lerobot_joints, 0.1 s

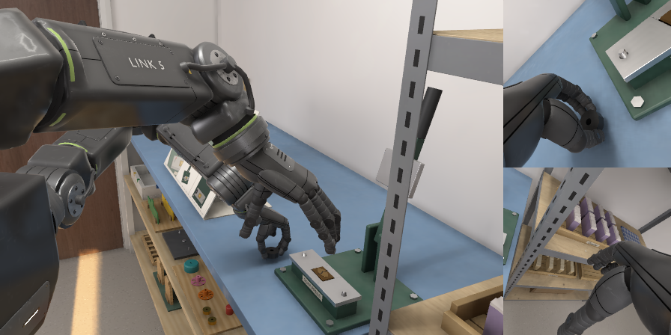R joints 147 4 -114 91 111 -69 79, 469 74 266, 0 0 -100, 100 0 0, 81, tips 13 -10 103, 18 89 104, 3 90 105, -11 90 102, -24 88 86. L joints -2 106 -12 128 55 -65 92, 425 424 22, 0 -1 -100, -77 -64 1, 24, tips 13 -20 104, 20 -55 105, 5 -57 106, -9 -36 47, -18 -35 42. Torso joints 643. Base. Camera 491 -395 532, -13 92 -36, 99 14 1
{"right_j1.pos": 146.8, "right_j2.pos": 4.2, "right_j3.pos": -113.8, "right_j4.pos": 91.4, "right_j5.pos": 110.7, "right_j6.pos": -68.6, "right_j7.pos": 79.2, "right_grip.pos": 100, "right_thumb_x.pos": 12.6, "right_thumb_y.pos": -10.4, "right_thumb_z.pos": 103.3, "right_index_x.pos": 17.7, "right_index_y.pos": 89.0, "right_index_z.pos": 104.3, "right_middle_x.pos": 3.3, "right_middle_y.pos": 89.6, "right_middle_z.pos": 105.3, "right_ring_x.pos": -10.5, "right_ring_y.pos": 89.9, "right_ring_z.pos": 102.2, "right_little_x.pos": -23.7, "right_little_y.pos": 87.8, "right_little_z.pos": 85.8, "left_j1.pos": -1.7, "left_j2.pos": 106.0, "left_j3.pos": -12.0, "left_j4.pos": 127.9, "left_j5.pos": 55.0, "left_j6.pos": -65.0, "left_j7.pos": 91.6, "left_grip.pos": 30, "left_thumb_x.pos": 13.3, "left_thumb_y.pos": -19.6, "left_thumb_z.pos": 104.3, "left_index_x.pos": 19.6, "left_index_y.pos": -55.3, "left_index_z.pos": 105.0, "left_middle_x.pos": 5.3, "left_middle_y.pos": -56.9, "left_middle_z.pos": 105.6, "left_ring_x.pos": -8.8, "left_ring_y.pos": -35.6, "left_ring_z.pos": 46.8, "left_little_x.pos": -18.3, "left_little_y.pos": -34.8, "left_little_z.pos": 42.4, "t1.pos": 642.6, "forward.pos": 0.0, "left.pos": 0.0, "turn_left.pos": 0.0}

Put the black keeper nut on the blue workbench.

{"right_j1.pos": 146.8, "right_j2.pos": 4.2, "right_j3.pos": -113.7, "right_j4.pos": 91.4, "right_j5.pos": 110.7, "right_j6.pos": -68.6, "right_j7.pos": 79.3, "right_grip.pos": 100, "right_thumb_x.pos": 12.5, "right_thumb_y.pos": -10.3, "right_thumb_z.pos": 103.3, "right_index_x.pos": 17.8, "right_index_y.pos": 89.0, "right_index_z.pos": 104.3, "right_middle_x.pos": 3.3, "right_middle_y.pos": 89.6, "right_middle_z.pos": 105.3, "right_ring_x.pos": -10.6, "right_ring_y.pos": 89.9, "right_ring_z.pos": 102.2, "right_little_x.pos": -23.7, "right_little_y.pos": 87.8, "right_little_z.pos": 85.8, "left_j1.pos": -3.4, "left_j2.pos": 104.6, "left_j3.pos": -11.4, "left_j4.pos": 127.8, "left_j5.pos": 53.1, "left_j6.pos": -65.4, "left_j7.pos": 92.2, "left_grip.pos": 11, "left_thumb_x.pos": 13.4, "left_thumb_y.pos": -38.7, "left_thumb_z.pos": 99.3, "left_index_x.pos": 18.6, "left_index_y.pos": -47.2, "left_index_z.pos": 102.9, "left_middle_x.pos": 4.5, "left_middle_y.pos": -45.7, "left_middle_z.pos": 102.4, "left_ring_x.pos": -9.1, "left_ring_y.pos": -35.7, "left_ring_z.pos": 46.5, "left_little_x.pos": -17.7, "left_little_y.pos": -34.0, "left_little_z.pos": 43.0, "t1.pos": 642.6, "forward.pos": 0.1, "left.pos": 0.0, "turn_left.pos": 0.0}
